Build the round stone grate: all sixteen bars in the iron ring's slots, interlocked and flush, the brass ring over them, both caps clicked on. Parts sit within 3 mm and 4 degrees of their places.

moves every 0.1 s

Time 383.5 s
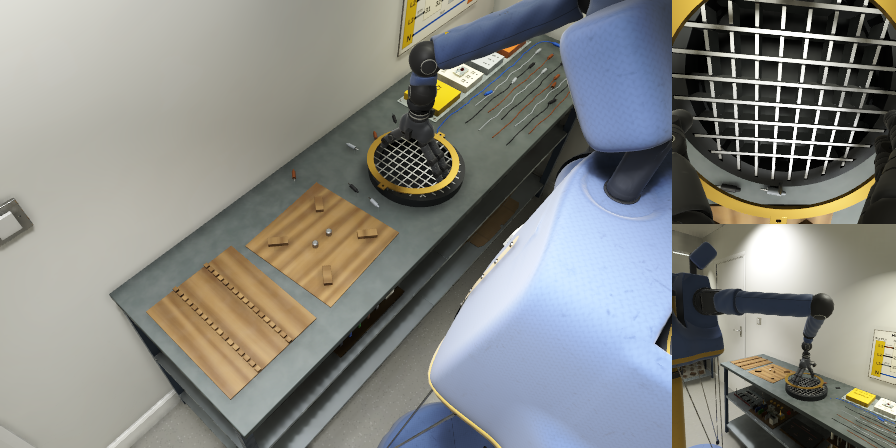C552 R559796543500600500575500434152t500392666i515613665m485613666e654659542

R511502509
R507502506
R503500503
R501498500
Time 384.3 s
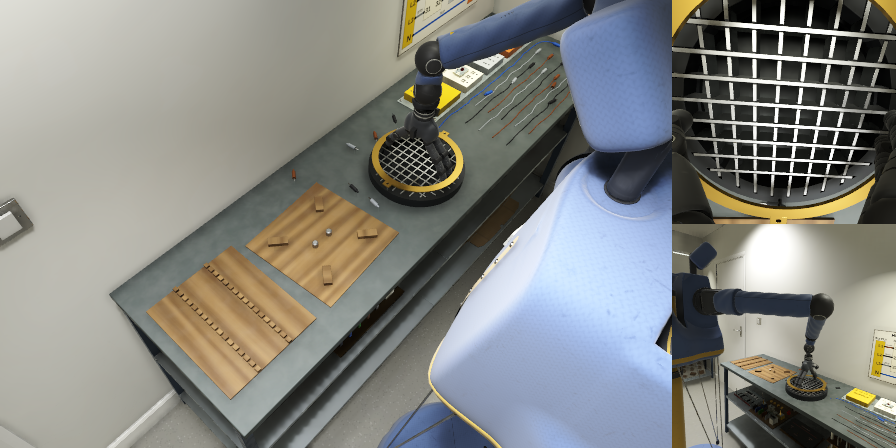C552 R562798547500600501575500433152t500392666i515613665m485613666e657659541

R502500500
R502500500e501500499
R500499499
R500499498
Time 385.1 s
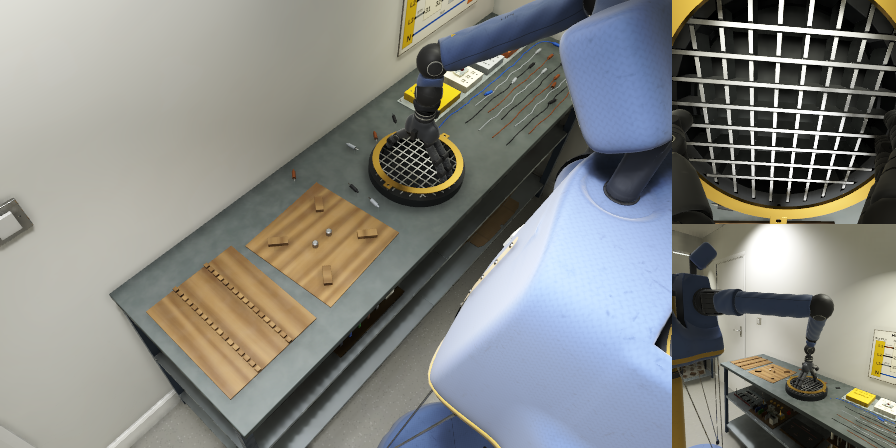C552 R563801547499600500575500433152t500392666i515613665m485613666e657660541

R500499498
R500498498
hold
hold
Rt500496498i500495504m500494504
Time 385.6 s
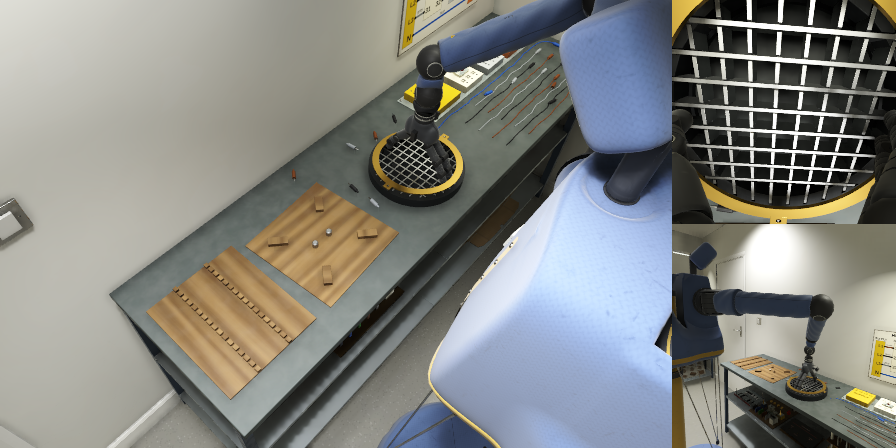C552 R563802547499600500575500433152t500392666i515613665m485613666e657660541

Rt500500502m500488508
Rm500489507
Rt500500501i500498502m500494503
R500500499m500499500
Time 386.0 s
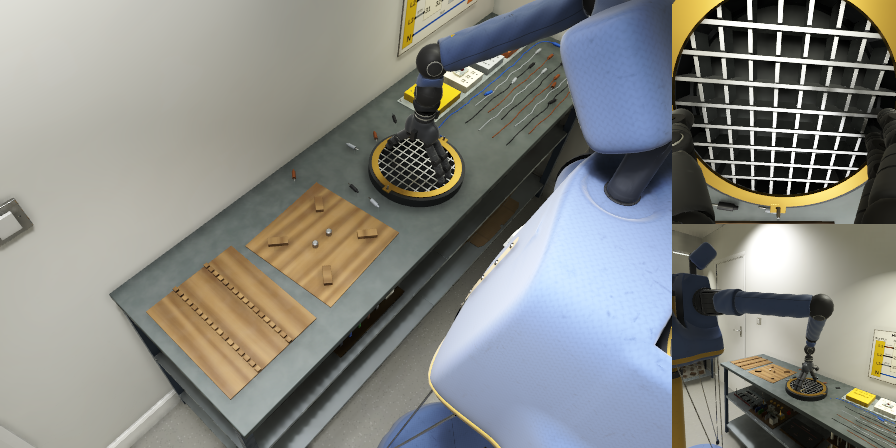C552 R562801547499600500575500433152t500392668i515608669m485605671e657660541

Rt500501500i500499501m500494503
Rt500501501m500494504
Rt500502502m500492505
Rt500502502m500493504
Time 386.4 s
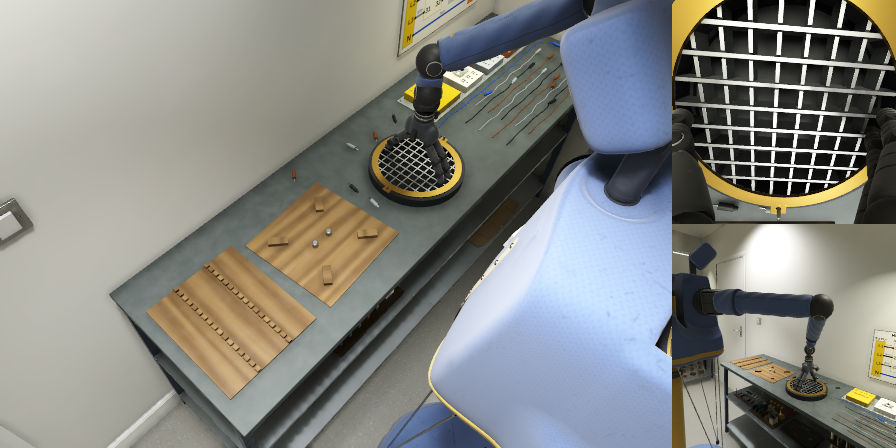C552 R562801547500600499575500433152t500392668i515608669m485604672e657660541

Rt500503502
Rm500494503
Rm500495503
R501499499t500515508i500484508m500485506
R501492498t500522508i500476509m500477506
R499484496
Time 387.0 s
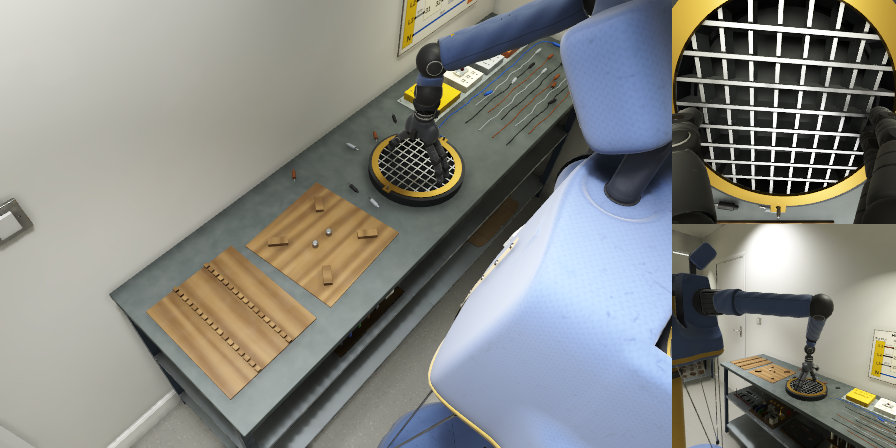C552 R563800547500600499575500433152t500404674i515597675m485595676e657660541

R490474489t500503501i500486503m500489503
R480469480t500485494i500490501m500493501
R471472471t500483493i500488500m500488500
R465480466i500488500m500489500e465490507
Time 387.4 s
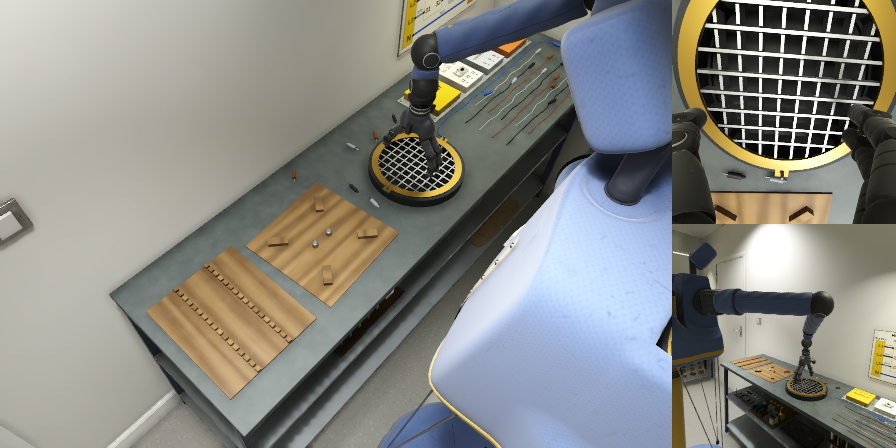C552 R555789540499600500575501433152t500400672i515578678m485578679e654657542

R461489463i500489500m500489500e457491508
R460494463i500489500m500489500e454495507
R461498462i500489500m500489500e453500506
R461498462500500500500i500489500m500489500e453502504
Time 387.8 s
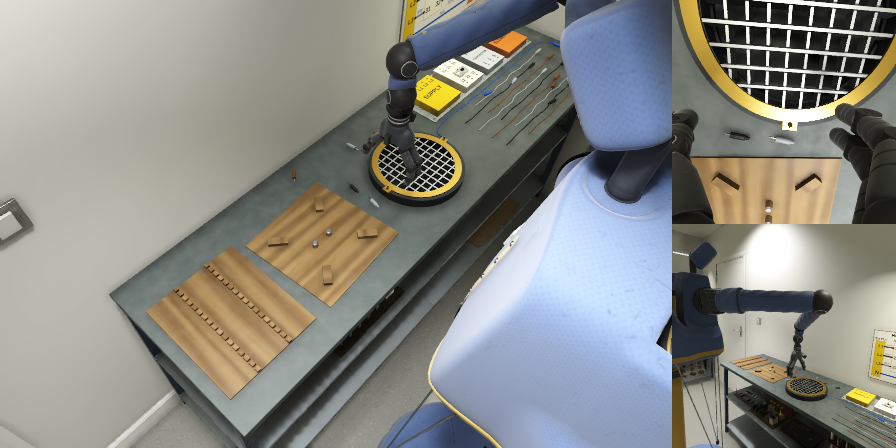C552 R539787525500600500575500433145t500396669i515564678m485564678e635654545

R460499462i500489500m500489500e451502502
R461500462i500488500m500489500e451504500
R460496463i500488500m500489500e451502498
R461498462i500488500m500488500e450503496
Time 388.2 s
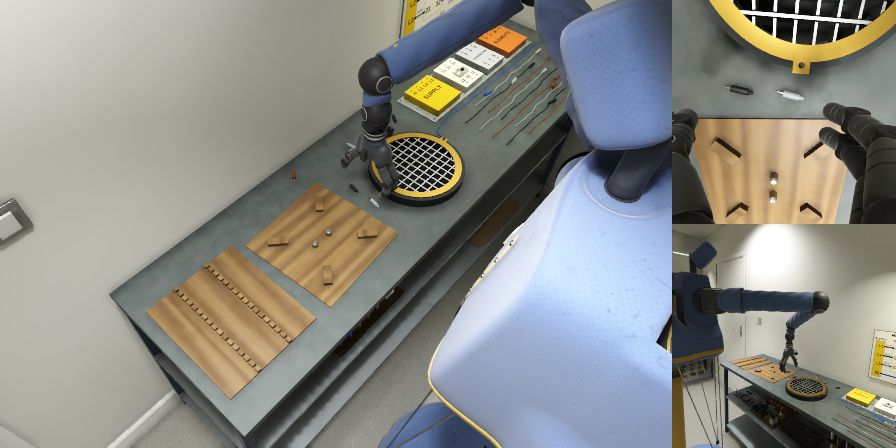C552 R522786510500600500574501433132t500396669i515551678m485551678e613654545

R461500462500500500500i500488500m500488500e449505494
R461499462i500488500m500488500e449505492
R461504463i500488500m500488500e449508490
R462508464i500488500m500487500e450510488
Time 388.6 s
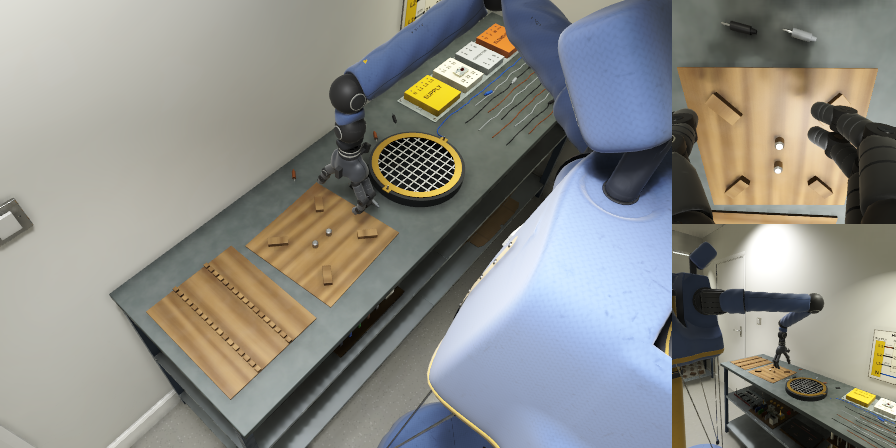C552 R506787494500600500574500433119t500396669i515537678m485538678e591655542

R466516467i500487500m500487500
R471522472t500512505i500498499m500498499
R481523481t500535509i500494498m500495498
R491519490t500529507i500496500m500496500
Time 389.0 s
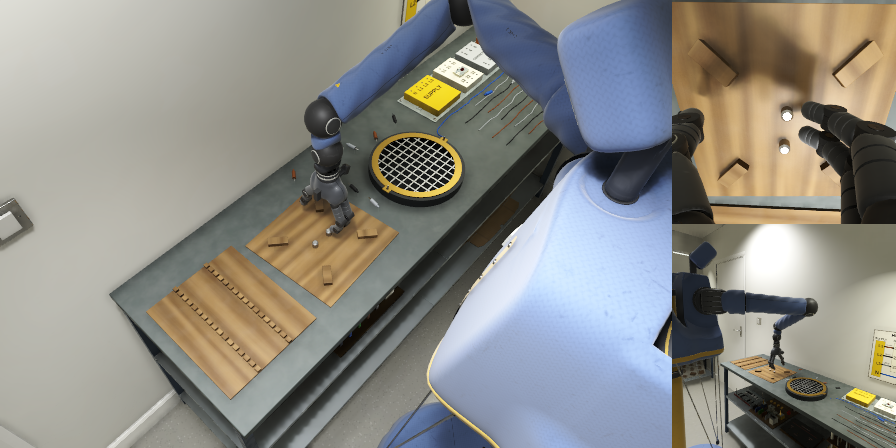C552 R493796483500600500574500433098t500408674i515528678m485528678e574662537

R498510496t500528503i500496501m500496501
Rt500521500i500497501m500497501
Rt500520499
Rt500516500
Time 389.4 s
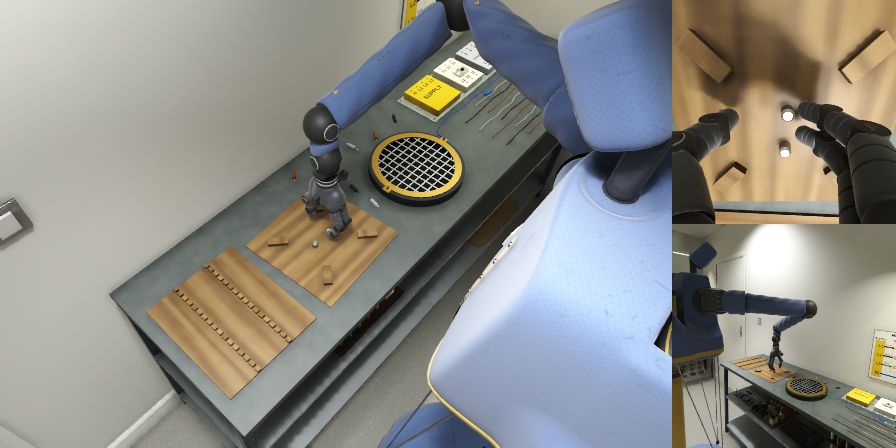C552 R493799482500600500574500433061t500441677i515524678m485524678e573664536

Rt500512500
Rt500512500
Rt500512500
Rt500512500
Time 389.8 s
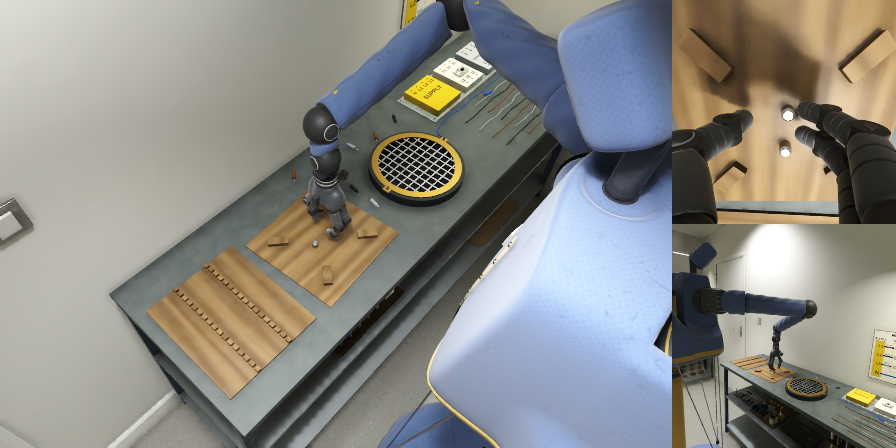C552 R493799482499600500575500433045t500456677i515523678m485524678e573664536

Rt500512500
Rt500513500
Rt500513500
Rt500507498i500494498m500493498
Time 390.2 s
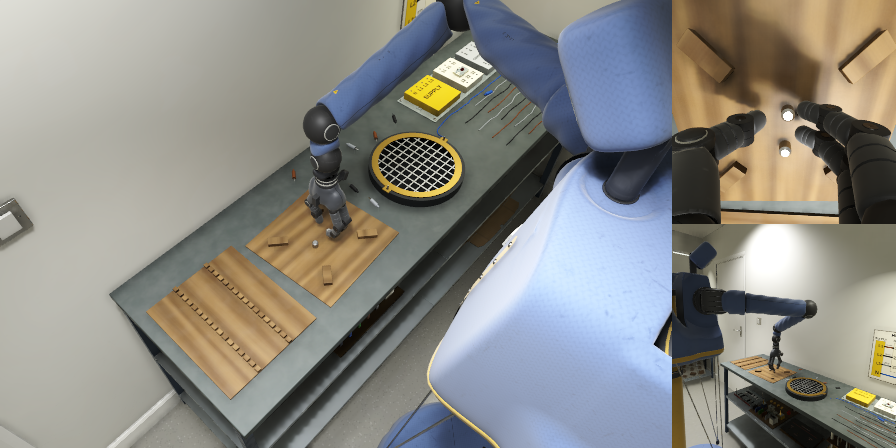C552 R493799482499600500574500433030t500471677i515523678m485524678e573664536

Rt500502500i500500499m500499500
Rt500502500i500501500
Rm500503501
hold
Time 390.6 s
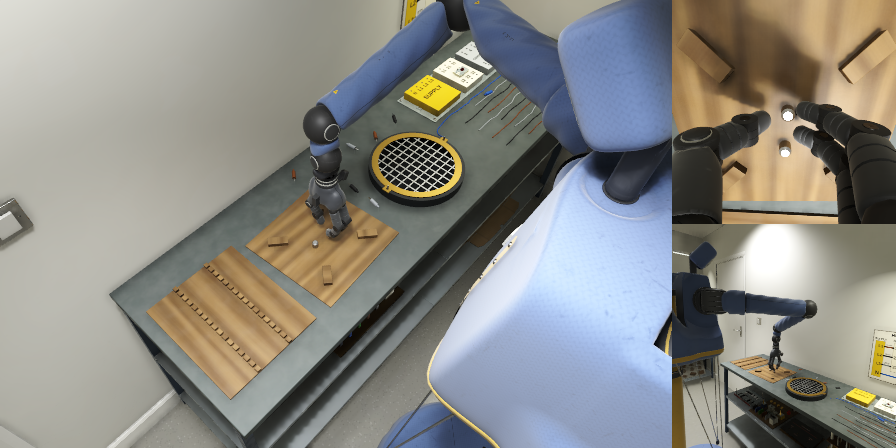C552 R493799482499600500574500433025t500475677i515523678m485522678e573664536

hold
R500499499
R501502498
R501506498
R501509498
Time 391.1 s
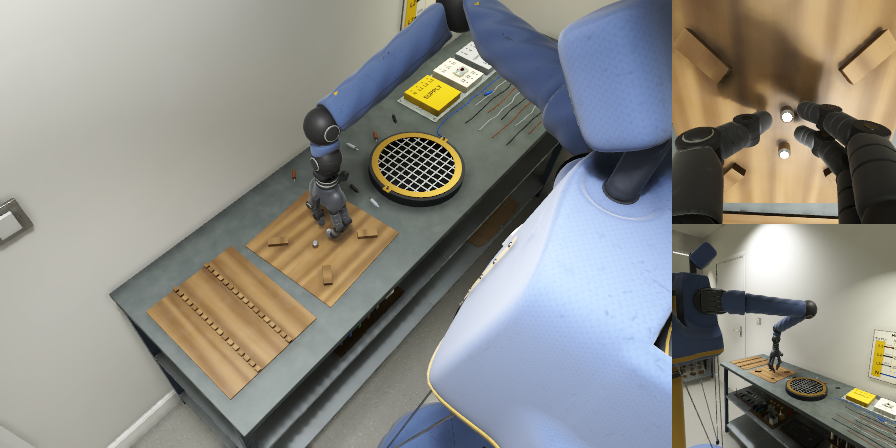C552 R493800482500600500575500433025t500475677i515523678m485523678e573665536

R500508499
R500507499
R500506499
R500505498
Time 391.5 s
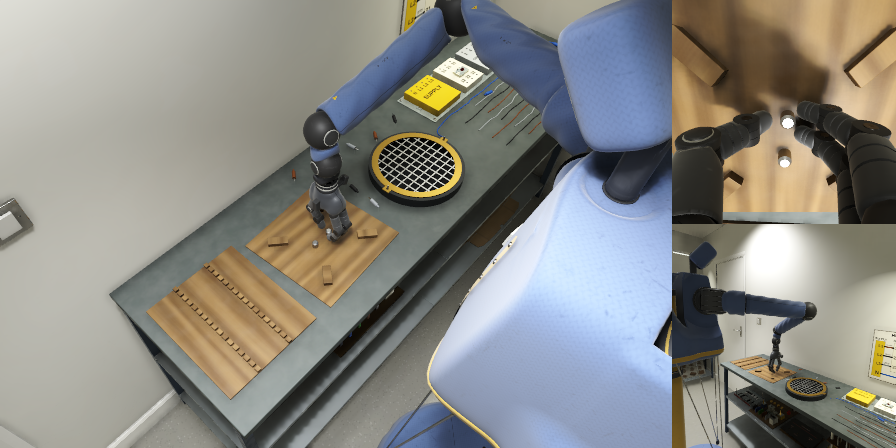C552 R493804482500600500574500433025t500475677i515523678m485523678e572668536

R500503498e497501499
hold
Rt500499500
hold
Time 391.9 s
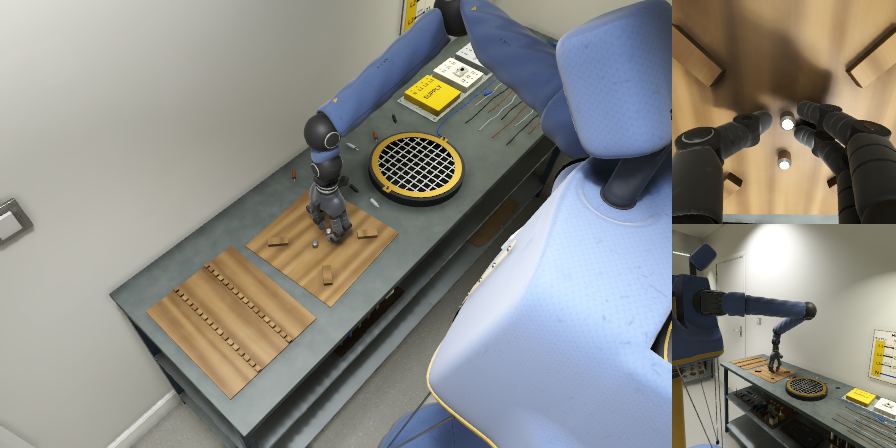C552 R493805482499600500575501433025t500476677i515523678m485523678e572667536

hold
Rt500504500i500496500m500496500
Rm500495500
Ri500496500
Rt500505500i500495500m500495500
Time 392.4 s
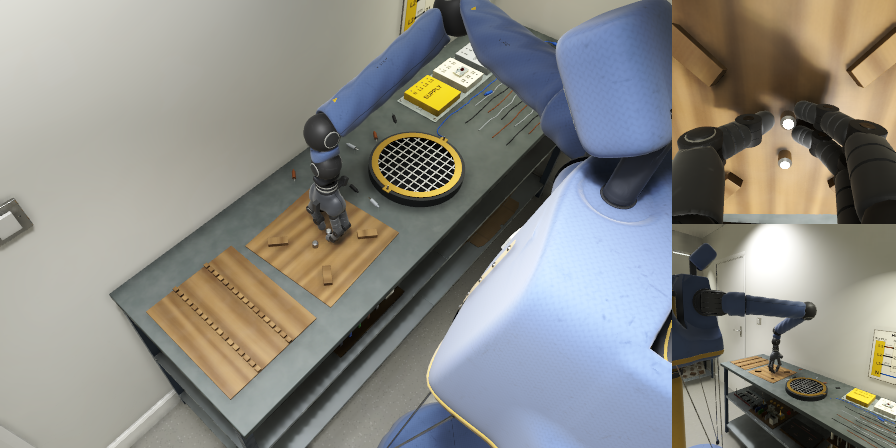C552 R493805482499600500575501433019t500478676i515520678m485519678e572667536

Rm500495500
R501500499500500499500t500505500i500496500m500495500
Rt500505500i500495500m500495500
Rt500505500m500495500
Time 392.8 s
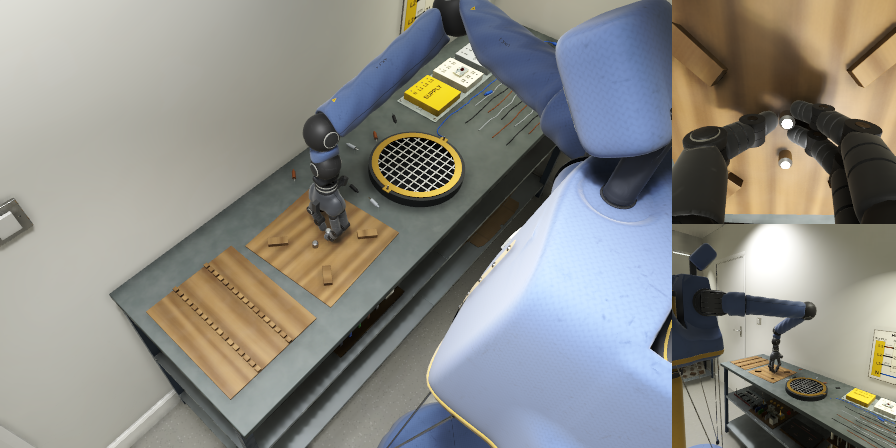C552 R492805482500600500575501433010t500482677i515515678m485514678e571667536

Rt500505500i500495500m500495500
Rt500501500i500499500m500499500
Rt500505497i500496498m500497498
Rt500510496i500494497m500494497
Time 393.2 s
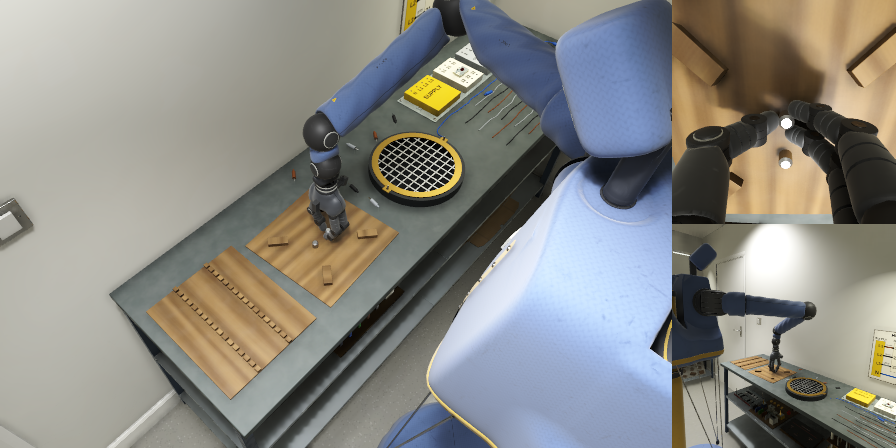C552 R492805482500600500575501433007t500483677i515513678m485512678e571667536

Rt500512494i500492496m500492496
Rt500511496
Ri500492497m500492497
hold
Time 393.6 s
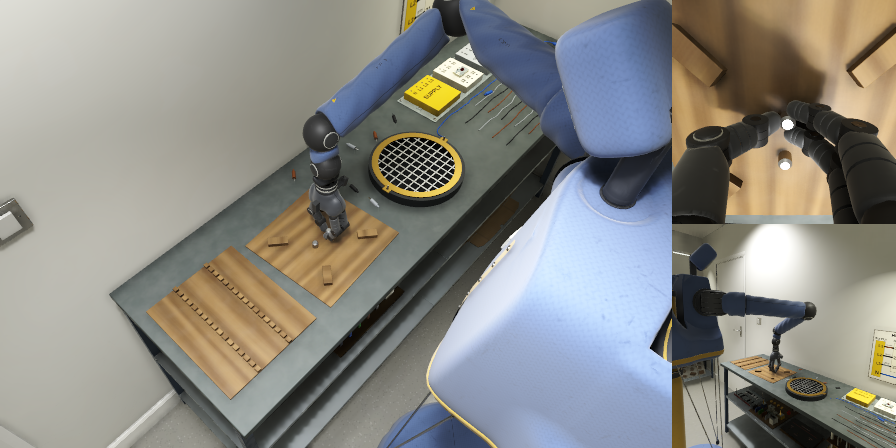C552 R493805482500600500575500433003t500486676i515512677m485511677e571667536

hold
R501498499
R501495499
R501487499
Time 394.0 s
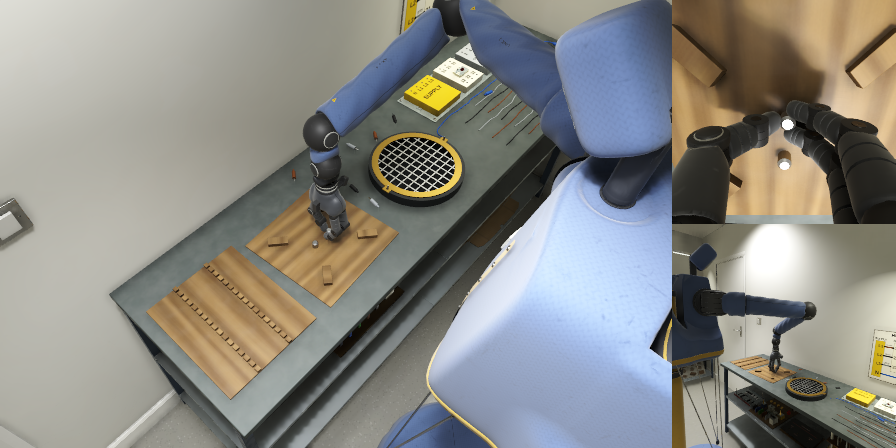C552 R493804482500600500575500433003t500486676i515512677m485511677e571667536

R503479501
R513471508
R524468515
R534471523e545480514
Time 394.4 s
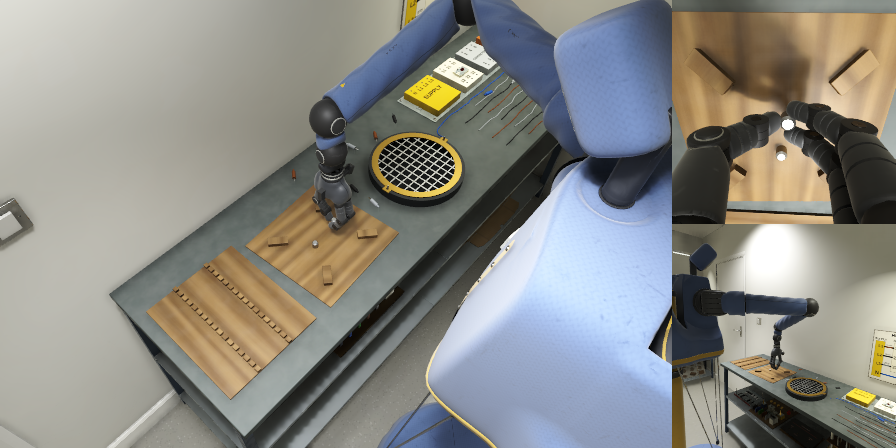C552 R498794486500600500575501433003t500486676i515512677m485511677e580661539

R540479527e550484513
R543486530e556489513
R544492531e558496511
R544496532e556498508
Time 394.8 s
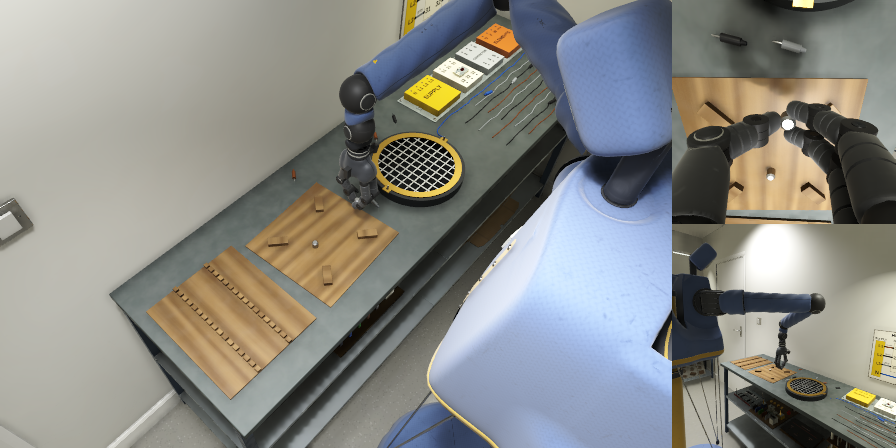C552 R513788497499600500575501433003t500486676i515512677m485511677e602655544

R545501530e557500506
R543503529e554503503
R539506527e548506501
R529509520e534507500
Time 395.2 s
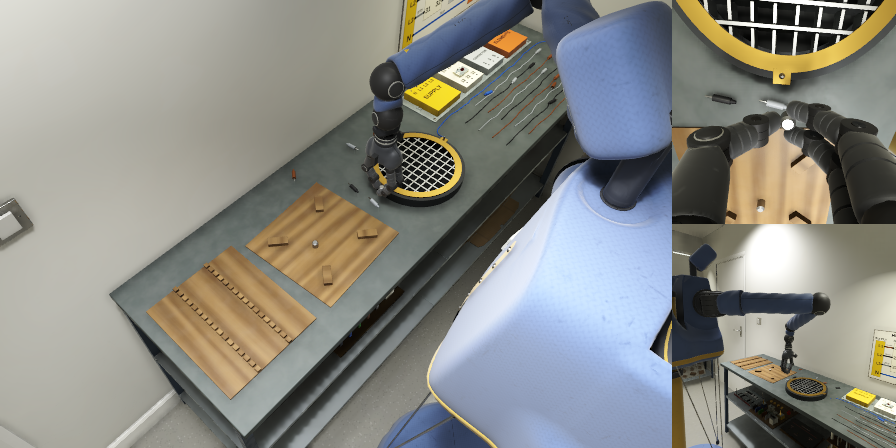C552 R533790511500600500575500433003t500486676i515512677m485511677e624656545

R518509512500500500500e522504500
R508507504e509505500
hold
hold
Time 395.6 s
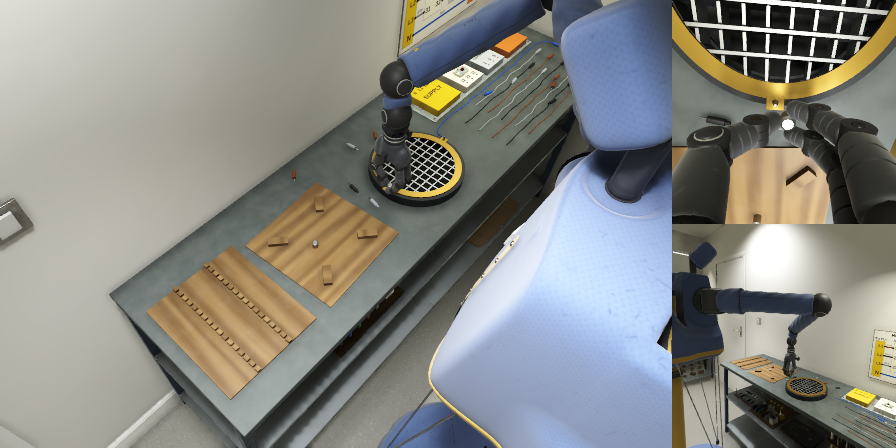C552 R538793515500600500575500433003t500486676i515512677m485511677e629657545

R500498499
R500498500
R500498504
R499499508
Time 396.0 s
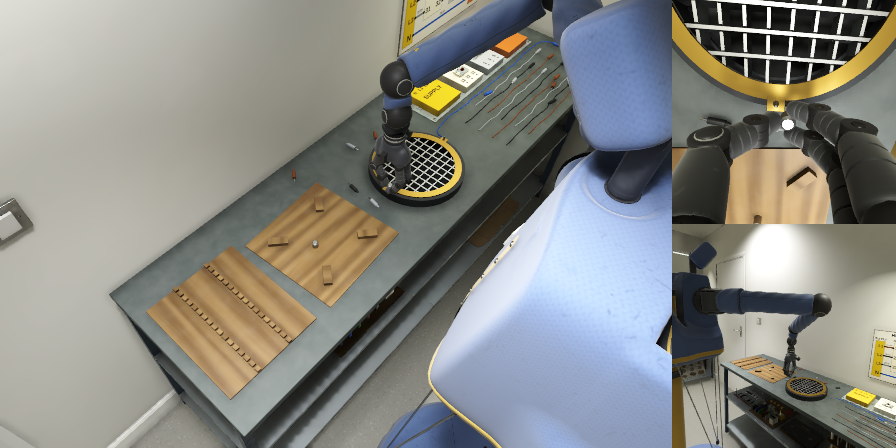C552 R538793516500600500575500433003t500486676i515512677m485511677e630657545

R498499510
R498500509
R499500506
R500501501
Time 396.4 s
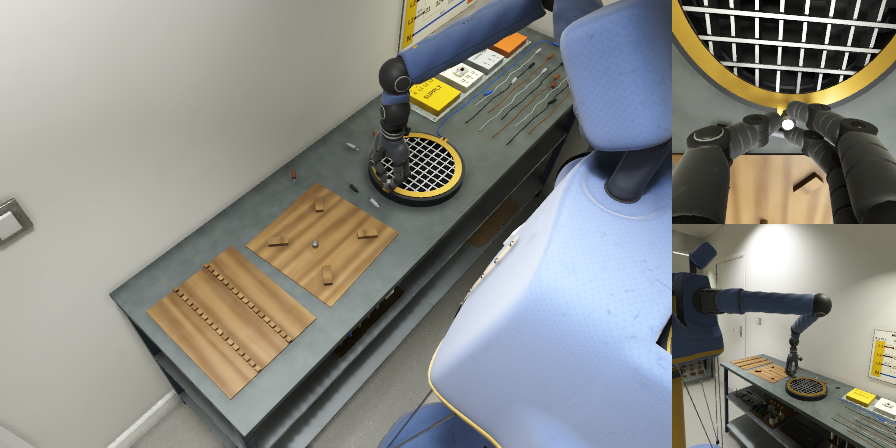C552 R537793520500600500575500433003t500486676i515512677m485511677e630658545

R500503499
R500504499
R500504499
R500504498
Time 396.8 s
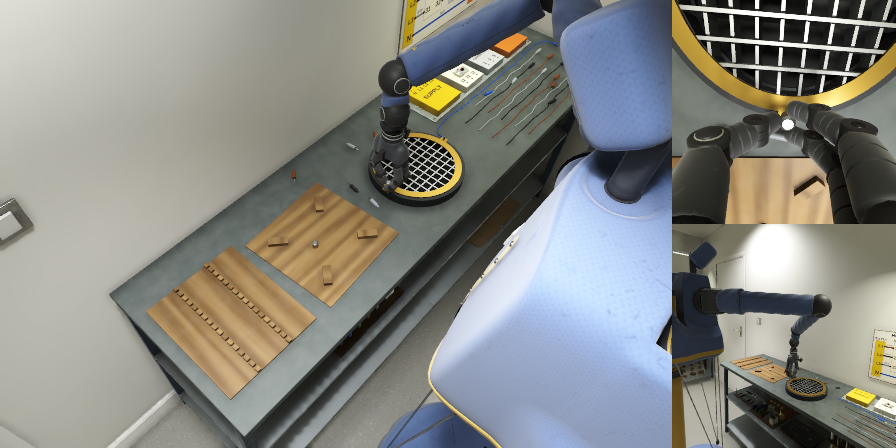C552 R537795520500600500575500433003t500486676i515512677m485511677e630659545

R501504498
R501504499
hold
hold
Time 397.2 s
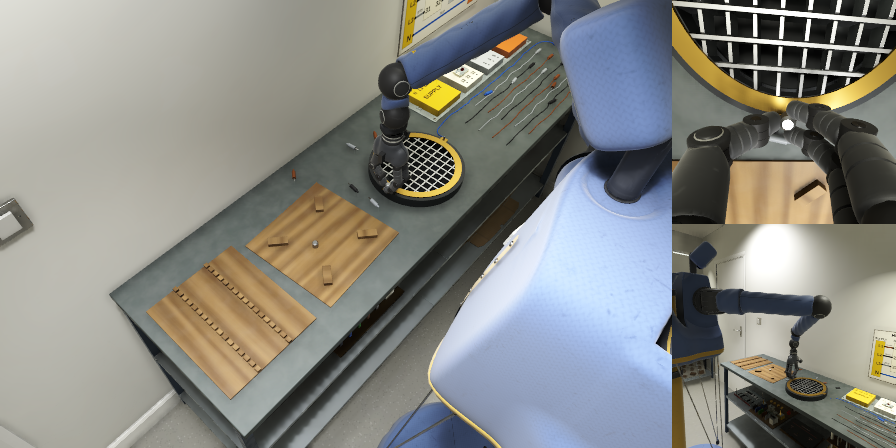C552 R537797520500600500575500433003t500486676i515512677m485511677e629660545

hold
Rt500508497i500494498m500494498
R500499499t500503498i500499499m500499499
Rt500497500i500504500m500505500
Rt500495501i500506501m500507501
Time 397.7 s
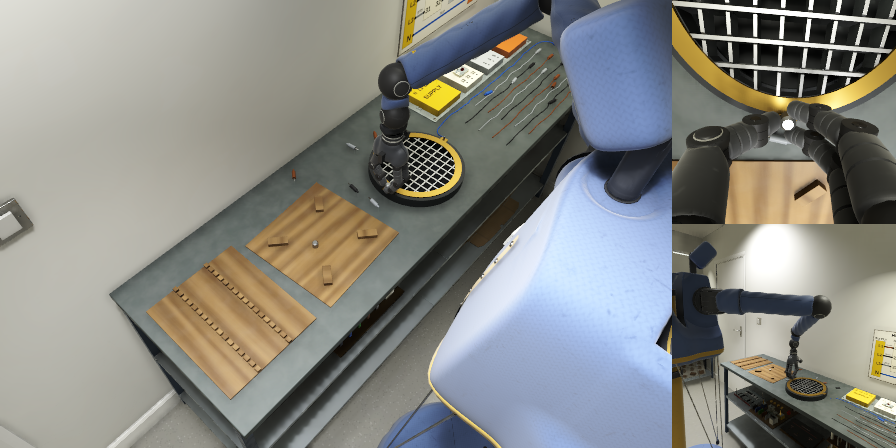C552 R537797520500600500575500433004t500486676i515512677m485512677e629660545

Rt500494501i500506501m500507501
Rt500496501i500505501m500506501
R500497498i500502500
R500493498t500498501m500502500
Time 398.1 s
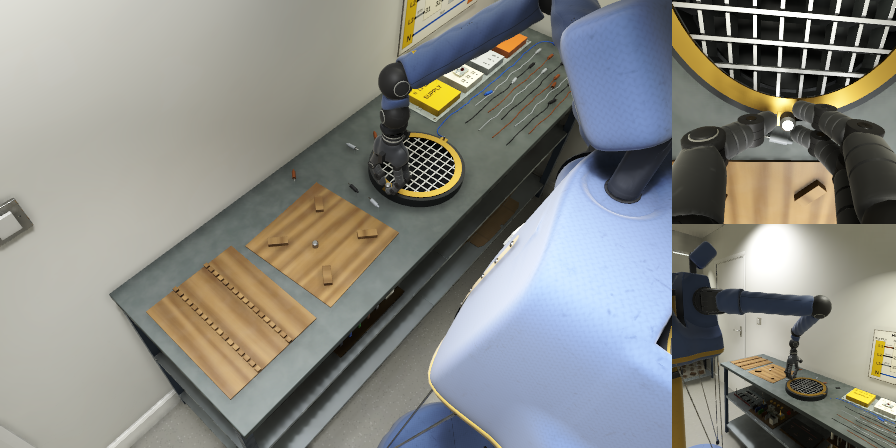C552 R538797520500600500575500433016t500480676i515519678m485519678e630660545

R500490498t500499500i500499500m500499500
R501488498t500501500
R504488495
R507490493t500501500
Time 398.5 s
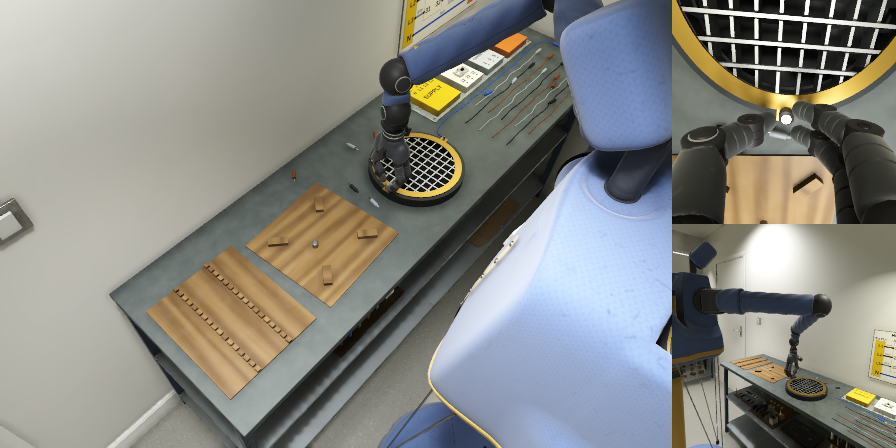C552 R538793519500600500575500433016t500480677i515518678m485519678e631658545

R509494491
R509497491
R507501492
R503506495e499501500
